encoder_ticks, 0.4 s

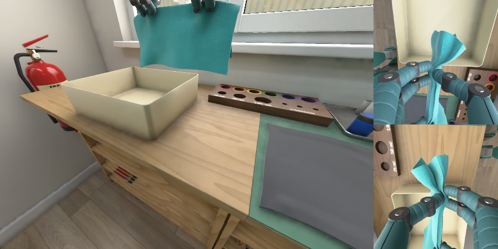R joints 116 8 -66 46 96 -101 -117, 479 133 262, 1 0 -100, -100 -1 -1, 0, tips 0 4 141, 12 19 145, -12 21 146. L joints 114 72 -89 93 -68 91 43, 480 256 263, 0 0 -100, 100 -2 0, 0, tips 0 4 141, 12 -13 145, -12 -12 145. Torso joints 480. Base. Head 25 35. Camera 188 37 211, 74 35 -57, 42 -91 0
3365,2140,1297,2576,3142,895,722,0,0,4,141,12,19,145,-12,21,146,3340,2864,1036,3108,1276,3081,2537,0,0,4,141,12,-13,145,-12,-12,145,480,0,0,2048,2332,2446

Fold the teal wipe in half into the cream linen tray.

3364,2142,1297,2580,3142,894,723,0,0,24,126,12,-1,137,-12,-3,137,3340,2864,1036,3109,1276,3082,2538,0,0,-17,128,12,10,134,-12,9,135,480,3,55,2048,2330,2446
